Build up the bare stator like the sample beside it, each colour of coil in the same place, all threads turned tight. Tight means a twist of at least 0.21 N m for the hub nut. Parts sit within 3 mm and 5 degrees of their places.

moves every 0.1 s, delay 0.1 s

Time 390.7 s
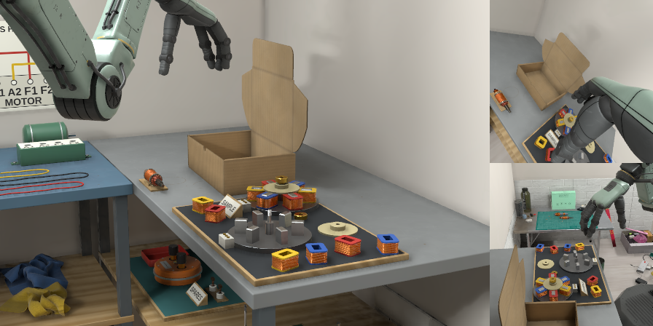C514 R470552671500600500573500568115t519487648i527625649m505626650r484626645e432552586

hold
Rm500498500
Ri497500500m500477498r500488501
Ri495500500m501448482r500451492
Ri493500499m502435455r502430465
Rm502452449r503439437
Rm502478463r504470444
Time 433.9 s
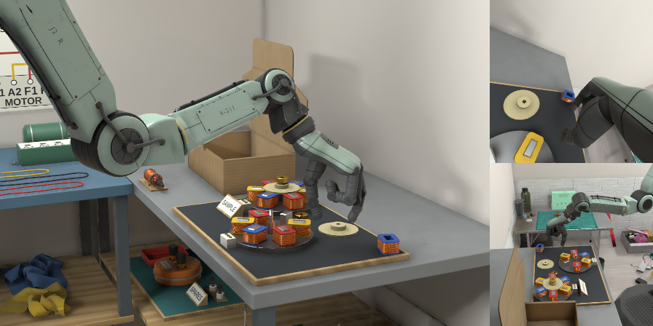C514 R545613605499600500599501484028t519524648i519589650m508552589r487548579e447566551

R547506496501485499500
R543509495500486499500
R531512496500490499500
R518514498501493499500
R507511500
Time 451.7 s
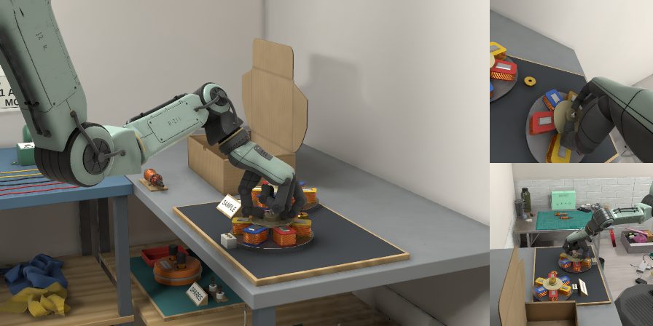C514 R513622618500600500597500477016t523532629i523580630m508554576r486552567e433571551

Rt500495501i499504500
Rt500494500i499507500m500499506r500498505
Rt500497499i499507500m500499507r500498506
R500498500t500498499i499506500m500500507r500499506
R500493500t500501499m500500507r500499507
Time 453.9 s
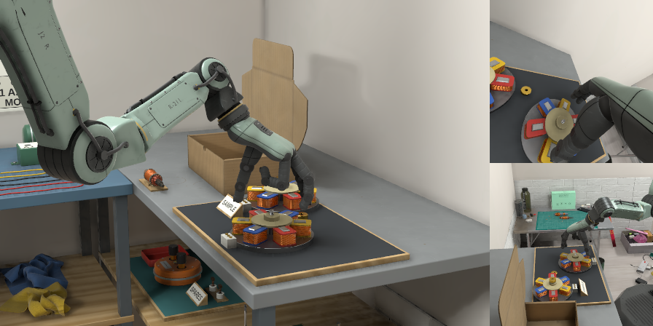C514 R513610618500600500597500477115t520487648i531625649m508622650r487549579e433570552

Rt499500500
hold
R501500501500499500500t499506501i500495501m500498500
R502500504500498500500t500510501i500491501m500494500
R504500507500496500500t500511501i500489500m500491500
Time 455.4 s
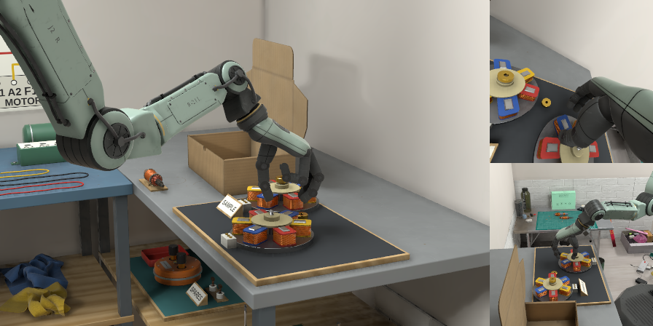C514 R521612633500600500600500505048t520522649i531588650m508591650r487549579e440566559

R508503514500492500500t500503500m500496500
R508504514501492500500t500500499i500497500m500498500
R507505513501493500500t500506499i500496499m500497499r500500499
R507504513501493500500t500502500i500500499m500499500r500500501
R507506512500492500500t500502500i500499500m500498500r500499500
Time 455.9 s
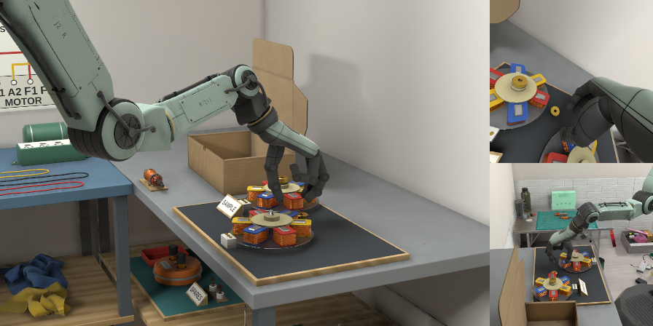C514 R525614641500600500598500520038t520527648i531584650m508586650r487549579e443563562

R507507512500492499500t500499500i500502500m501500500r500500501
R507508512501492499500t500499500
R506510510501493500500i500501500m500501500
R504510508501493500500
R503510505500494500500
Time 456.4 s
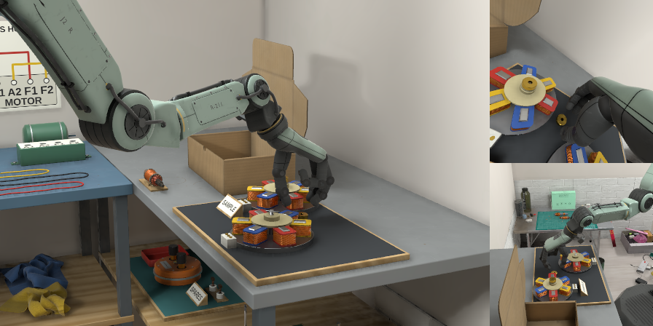C514 R529619647500600500594500534039t520527648i531585650m508585650r487549580e447560566

R501509502500497500500
R500506501
R500503500
R500501499500499500500
R500500499
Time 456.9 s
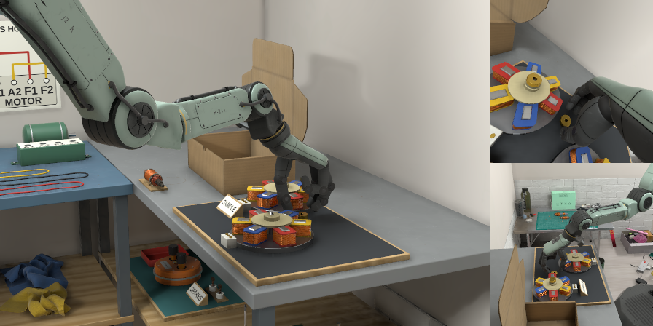C514 R529623648500600500592500538039t520527648i531585650m508586650r487549580e449559566

hold
hold
R500501501
R500504501500501500500
R500508500
R500510500t500502500i500498500m500497500
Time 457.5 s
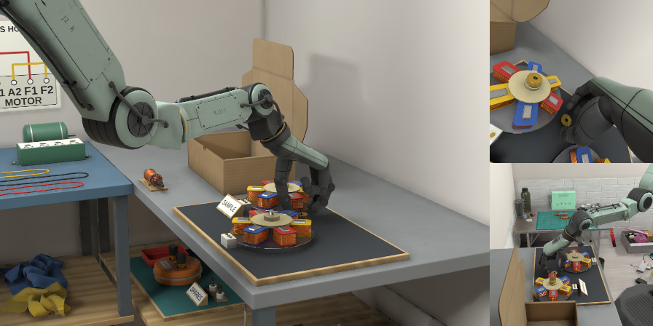C514 R529623648500600500592500538039t520527648i531585650m508586650r487549580e449559566

R501508500t500506500i500494500m500494500
R500505500t500509500i500491500m500491500
R500502500t500511500i500489500m500489500
Rt500499500i500499500m500499500
Rt500503499i500499499m500499499r500500498
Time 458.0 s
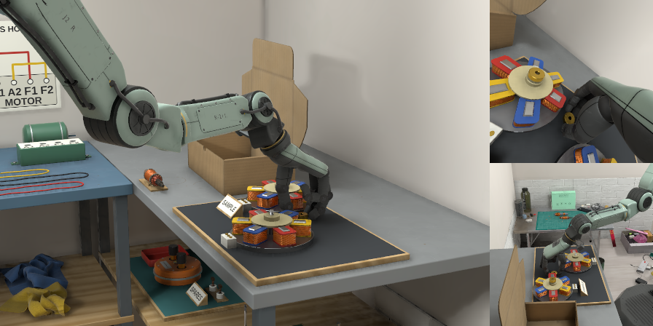C514 R529627648500600500592500538023t520535649i531577650m508577650r487549580e449559567

Rt501508498i499498499m500498498r500500496
Rt501512497i499494499m500494498
Rr500500496
Rr500500497
Rm500494498r500500497
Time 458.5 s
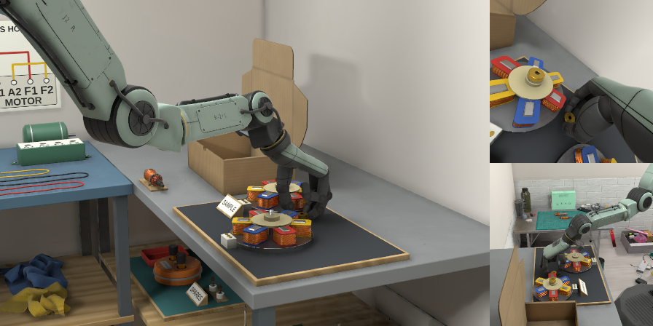C514 R529627648500600500592500538020t520537648i530576650m508576649r487549575e449559567

R500499500r500501497
R500496500r500501497
R500493500500498500500
R500491500500493500500t500509498r500501497
R499490498500486500500
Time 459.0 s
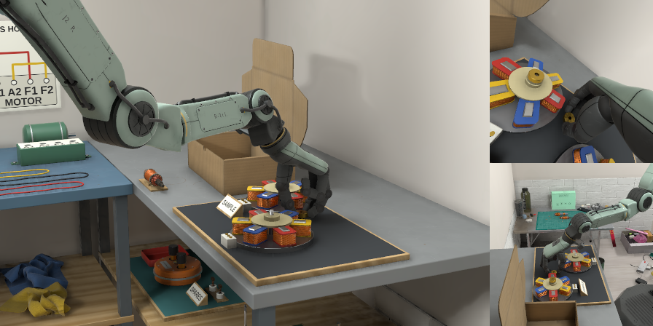C514 R529626648500600500592500539020t520537648i530575650m508576649r487550571e449559566

R498489495501480500500
R496489493500476500500m500495499r500501498
R496489492500474500500
R495489490500473500500
R494490489500472501500
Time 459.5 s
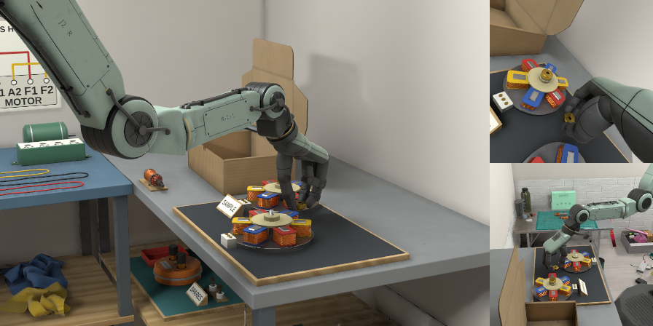C514 R528620646501600500571500571020t520536648i530575650m508576650r486551568e449562560

R494491489500472501500
R494492488501472501500
R494492488500472501500
R493492488500471501500
R493493488500471501500
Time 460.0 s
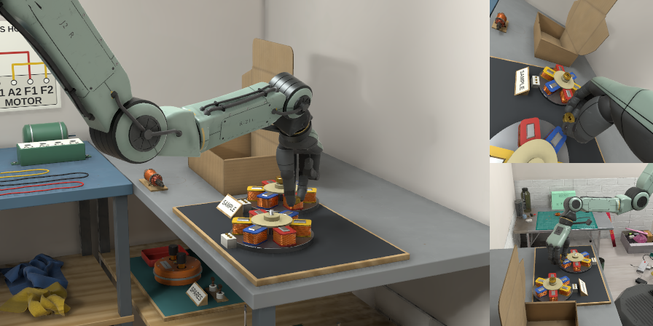C514 R524615639501600500525500597020t520536648i530575650m508576650r486551567e454562555

R493493487500472501500
R493493487499472501500
R493495487499472501500
R493495487499471501500
R493495486499471501500
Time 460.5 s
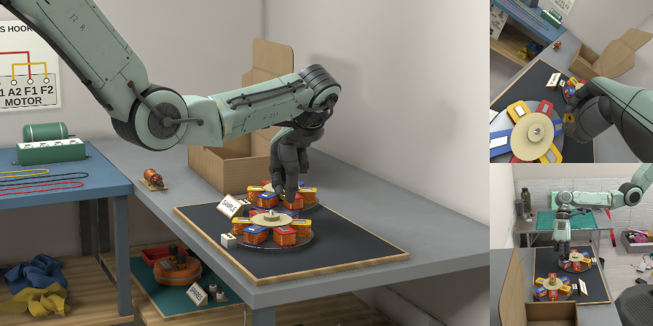C514 R521611633501600501471500596020t520536648i530575650m509576650r486551567e463556556

R493495487499472501500
R492495486499472501500
R492496486499471501500
R492497486499471501500
R492498487499472501500
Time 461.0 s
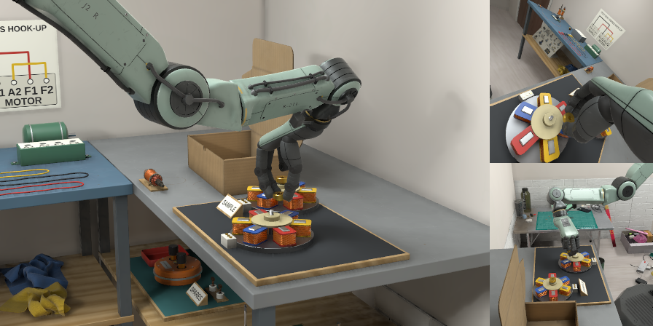C514 R517609625501600501425500567020t520536648i530575650m508576650r486551567e471548561

R492500487498473501500
R493502488498476500500
R495504492499483500500
R497506496499490501500
R499504499499495500500
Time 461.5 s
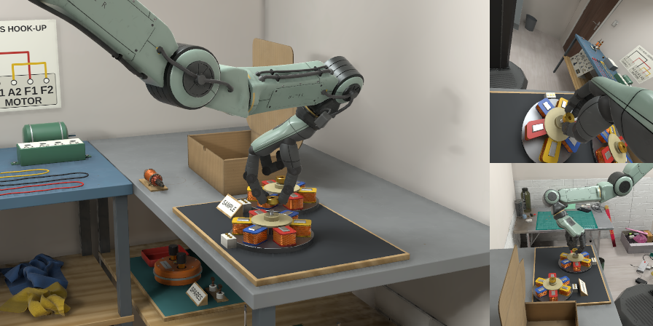C514 R513610619500600501404500527020t520536648i530575650m508576650r486551567e475542566

hold
hold
hold
R500501500
R500502499
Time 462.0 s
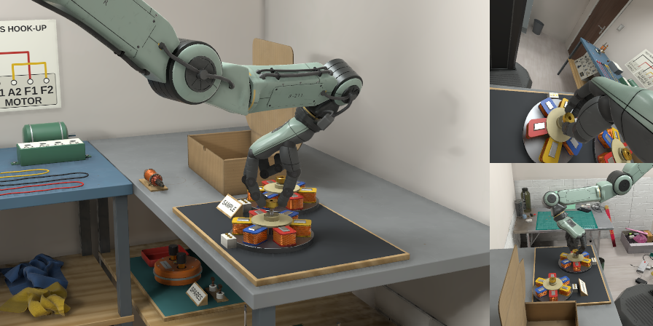C514 R513611619500600500403500523020t520536648i530575650m508576650r486551567e475541567

R500503499
R500504499
R500505500
R500505500
Rm499494497
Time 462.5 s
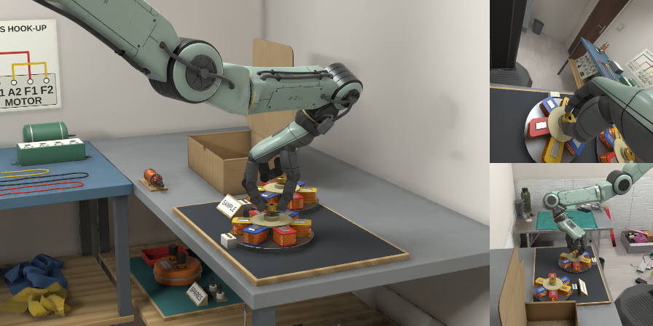C514 R513613619500600500403500523020t520536648i530575650m508576650r486551567e476540567

hold
hold
R500501500500509500500t501511497i500495498
R500501500500519500500t501512497i500494498m500493498
R500501500500528500500t501513497i499494498
R500501500500534500500
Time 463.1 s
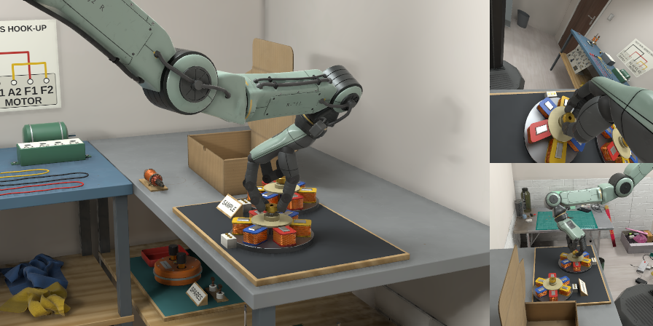C514 R513613619500600500409500541019t519537648i531575649m508575649r486551567e474544564

R500501500500539500500m500492497
R500501500501541500500
R500501500501542500500
R500501500500543500500
R500501500500542500500
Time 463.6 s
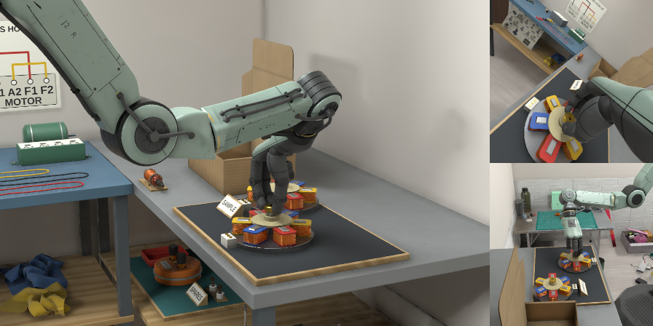C514 R513613619500600500461500592019t519537648i531575649m508575649r486551567e459561550

R500501500501540499500
R500501500500538499500
R500501500500536500500
R500501500500535500500
R500501500500533499500
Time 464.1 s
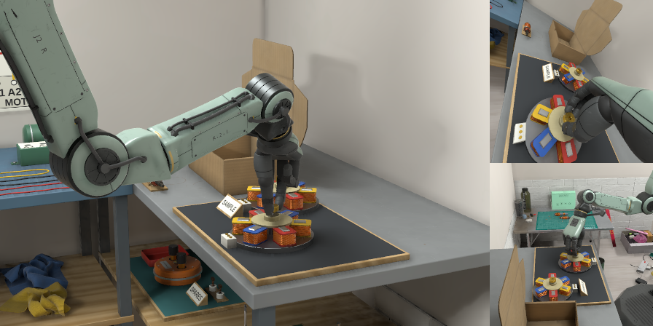C514 R513613619499600500532501595019t520537648i531575649m508575649r486551567e440571541

R500501500500532499500
R500501500500531499500
R500501500500531499500
R500501501500531500500
R500501501500531500500
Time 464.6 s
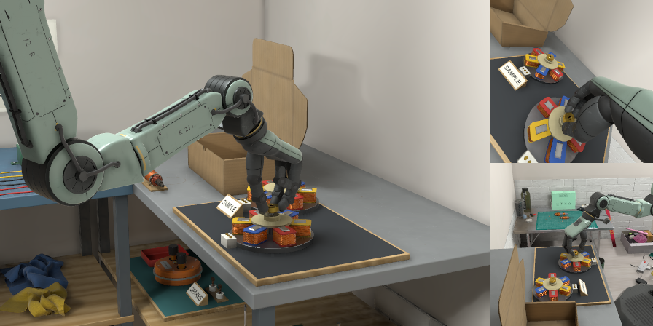C514 R512613619500600500580500560019t520536648i531575649m508575649r486551567e431574539

R501501500499531500500
R501501500499532500500
R500501501499533500500
R500501500500535500500
R501501500500537500500
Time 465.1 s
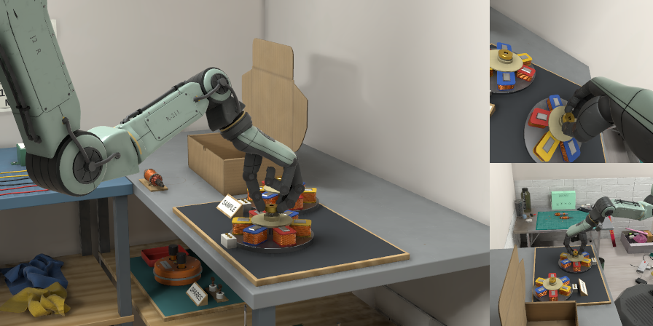C514 R512613619500600500600500503019t520536648i531574649m508575649r486551567e431573545

R501501501499538500500
R501501501499540500500t501514496m499494498
R501501500499541500500
R501501500499538501500
R501501500500530501500
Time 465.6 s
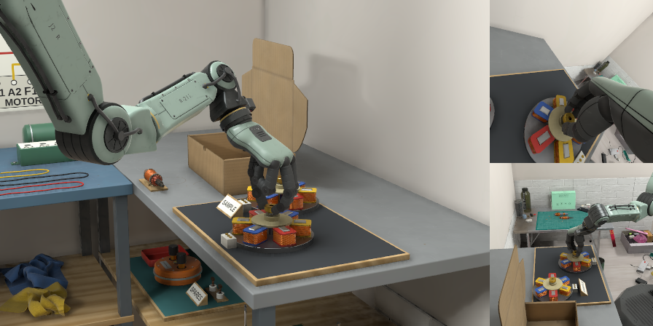C514 R513613619501600500575499434019t519536648i531574649m507575649r486551567e438565562

R500501499500515501500t501508498i500497499m500496498
R500501499500496501500t501501500i500499500m500499500
R500501499500479501500t500499500i500501500m500501500
R500501500500467500500
R499501500500460500500t499500500i500502500m500502500
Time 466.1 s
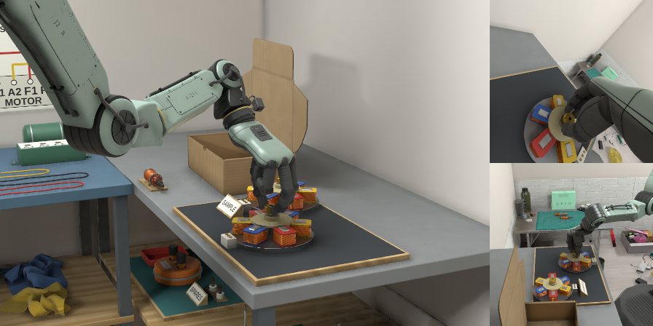C514 R513613619500600500576500434022t520534649i531575649m507575650r486551567e441563566

R499501499500458500500t499500500
R500500499501459500500t500496500i500505500m500505500
R500500500501461500500t500495499i500505500m500505500r500498505
R500500500501463500500m501505500r500499506
R500500500501465500500t500499500r500499506
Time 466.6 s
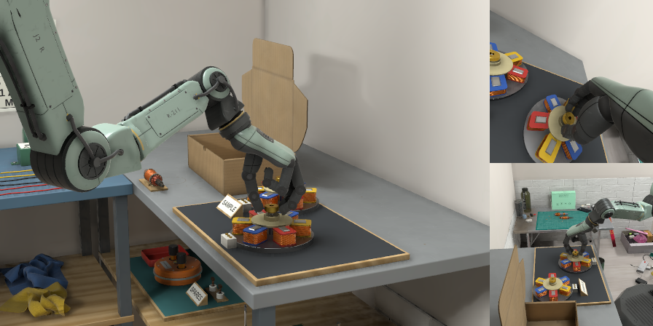C514 R513614619500600499600501503031t519530648i531580649m507581650r487550570e432572548

R500500500501466499500i500501500r500499507
R500499500501467499500r500499506
R500499500501469500500r500499505
R501499500501469500500
R501500500501469500500
